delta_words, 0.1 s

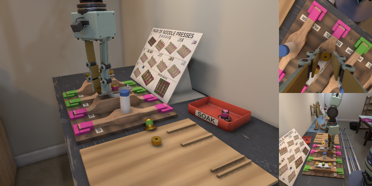R -145 231 664, 0 100 0, -79 0 61, 35. Camera 329, -1 37 93, 100 3 0

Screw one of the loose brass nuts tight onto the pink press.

R right 0 ccw 14
